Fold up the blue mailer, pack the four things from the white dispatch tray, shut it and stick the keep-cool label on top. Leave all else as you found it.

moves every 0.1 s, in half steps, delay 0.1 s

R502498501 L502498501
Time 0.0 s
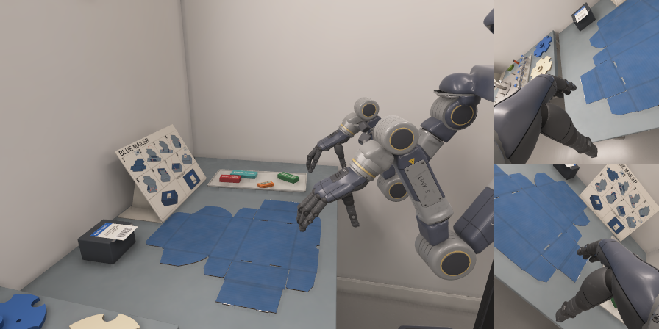C520 R570603508500600500400500506096t515488623i521606624m504606625r487607622l472604602e630620508 L548596409500600500600500493096t515512623i521394624m504394625r487393622l472396602e611611400

R502494501 L503494499
R503486499e500486500 L503486499e500486500
R503472499e504472500 L503472499e502472501
R503458499e500460500 L502458501e500460500
R502450501e493454501 L502448501e494454499
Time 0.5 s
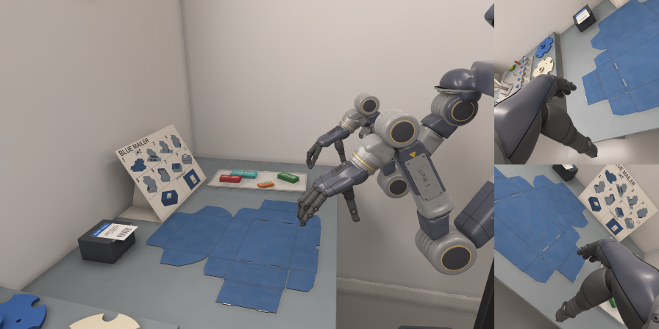C520 R570597508500600500400500506096t515488623i521606624m504606625r487607622l472604602e629614509 L548590409500600500600500493096t515512623i521394624m504394625r487393622l472396602e610605400

R502448501e491454500 L503448499e493452501
R502454501e496456500 L503454499e497456501
R503460499e500460500 L502460501e500460500
R503460499e500460500 L502460501e500460500
R503460499e500460500 L503460499e501460498
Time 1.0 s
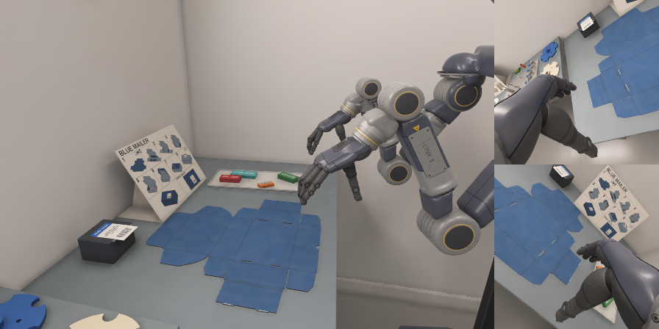C520 R570585508501600500400501506096t515488623i521606624m504606625r487607622l472604602e628602509 L548578409500600500600500493096t515512623i521394624m504394625r487393622l472396602e609593400

R502458501e500460500 L503458499e500460500
R502458501e500460500 L502458501e500458500
R502458501e500460500 L502458501e500460500
R503460499e500460500 L503458499e500460500
R503462499e503462499 L503462499e502462501
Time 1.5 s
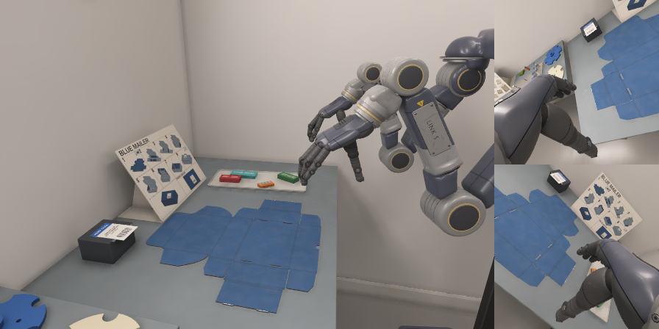C520 R570573508500600500400500506096t515488623i521606624m504606625r487607622l472604602e628591509 L548566409500600500600500493096t515512623i521394624m504394625r487393622l472396602e609582400

R503470499e512466499 L502470501e509468500
R502482501e512478499 L504482502e509480500
L504494500
hold
hold
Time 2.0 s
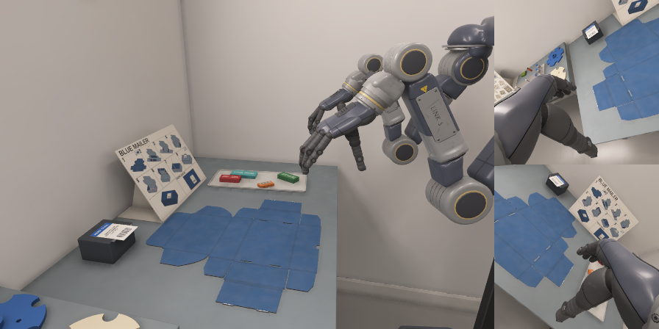C520 R570569508501600500400501506096t515488623i521606624m504606625r487607622l472604602e630586508 L548562409500600500600500493096t515512623i521394624m504394625r487393622l472396602e611577400

R503498499
hold
B503503496
B510513484
B519525468
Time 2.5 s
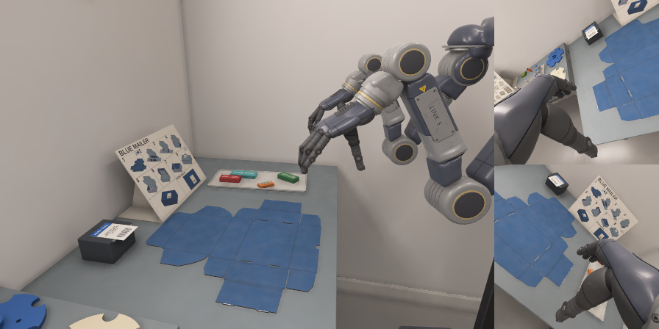C520 R570569509500600500400500508096t515488623i521606624m504606625r487607622l472604602e629586507 L546562410500600500600500491096t515512623i521394624m504394625r487393622l472396602e608577399

B527534456
B531538452
B529537454
B523529463
B513517478
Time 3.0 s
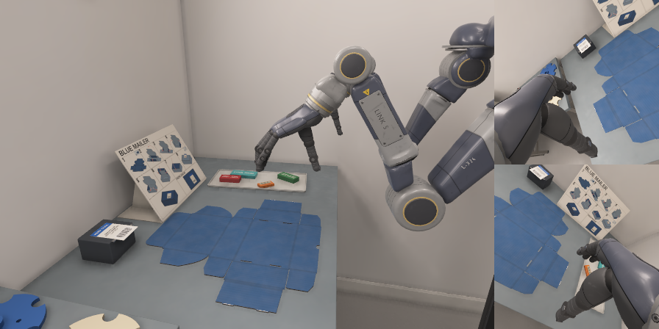C520 R562570508501600500403501525096t515488623i521606624m504606625r487607622l472604602e622586499 L521563415501600501597499475096t515512623i521394624m504394625r487393622l472396602e583577396

hold
hold
hold
hold
hold
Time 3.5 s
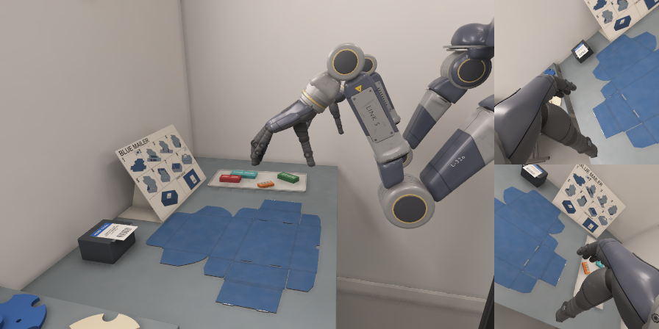C520 R564569511500600500403500526096t515488623i521606624m504606625r487607622l472604602e622586498 L523562418500600500597500474096t515512623i521394624m504394625r487393622l472396602e582577396

hold
hold
hold
hold
hold
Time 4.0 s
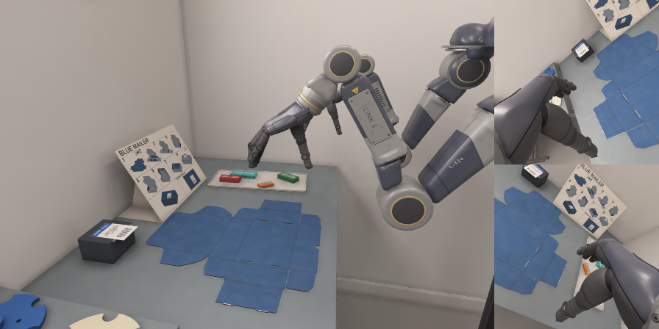C520 R563569510500600500403500526096t515488623i521606624m504606625r487607622l472604602e622586498 L522562417500600500597500474096t515512623i521394624m504394625r487393622l472396602e582577396

R475534510499500497500 L482538500499500497500
R448570519 L464578500
R442582522500500496500 L459592502500498496500
R444580523498500495500 L461590503498498495500
R444580523 L461590503
